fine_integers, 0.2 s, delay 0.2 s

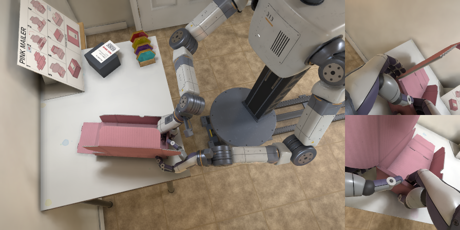R 596 65 826, 1 24 -97, 89 -45 -10, 8, tips 15 44 123, 21 66 124, 4 67 124, -12 68 122, -28 67 110. L 653 116 878, 42 -89 -16, -86 -45 25, 59, tips 12 0 124, 21 -74 125, 3 -75 123, -12 -75 122, -28 -95 107. Camera 717 344 1761, -18 -36 -92, -87 49 -2
59587,6514,82618,-25022,-15258,-2048,763,1544,4394,12279,2091,6610,12449,372,6702,12391,-1234,6751,12151,-2799,6691,10951,65257,11578,87805,17318,-8057,12521,5930,1165,-15,12415,2147,-7418,12523,268,-7472,12322,-1231,-7496,12151,-2786,-9510,10695

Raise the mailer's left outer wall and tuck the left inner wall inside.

59598,6512,82623,-25009,-15257,-2043,0,1566,4689,12197,2091,6238,12378,372,6688,12394,-1234,6651,12151,-2789,6671,10949,65753,10868,87580,17281,-7789,13077,5847,1150,-39,12418,2047,-7318,12523,357,-7380,12561,-1234,-7490,12155,-2770,-9525,10738
